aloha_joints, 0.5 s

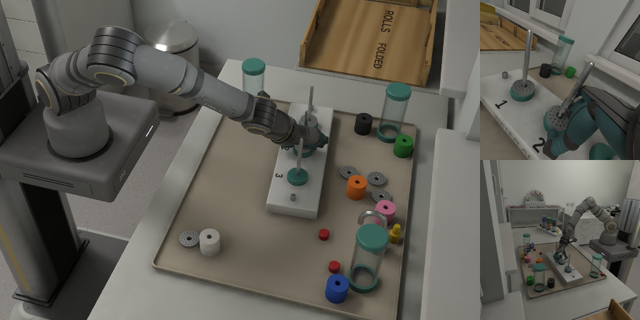R joints 33 46 46 102 -1 11 -13, 551 143 47, -11 39 -91, 96 26 0, 29, tips 12 10 91, 13 68 92, 5 37 54. Torso joints 475. Base. Camera 687 -839 969, -20 68 -70, 96 28 0
[0.578, 0.801, 0.811, 1.788, -0.009, 0.189, -0.220, 0.37, 0.012, 0.010, 0.091, 0.013, 0.068, 0.092, 0.005, 0.037, 0.054, 0.475, 0.000, 0.000, 0.000]

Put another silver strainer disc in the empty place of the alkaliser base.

[0.603, 0.721, 0.844, 1.786, 0.016, 0.258, -0.194, 0.40, 0.013, 0.009, 0.091, 0.012, 0.070, 0.092, 0.005, 0.037, 0.062, 0.475, 0.000, 0.000, 0.000]
